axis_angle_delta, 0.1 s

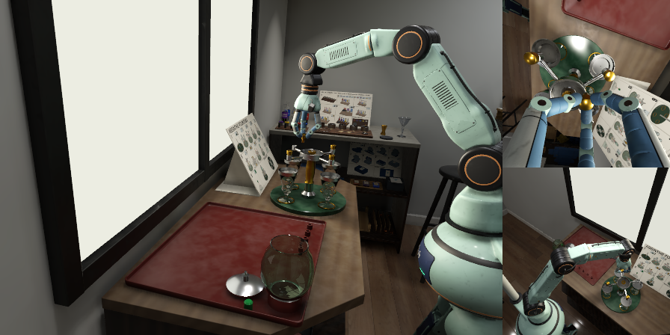R 511 -269 274, 4 -1 -100, 97 -25 4, 15, tips 0 -16 144, 13 8 143, -13 8 144. Base. Camera 352 1048 562, 25 -92 -31, -96 -27 4

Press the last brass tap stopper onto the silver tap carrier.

position: 1.9 -4.9 -0.1; rotation: -0.16 -0.27 -0.95 1.6; thumb: 0.0 2.4 -1.5; index: -3.0 -1.4 -2.3; middle: 3.0 -1.9 -2.6
base: 0.0 0.0 0.0
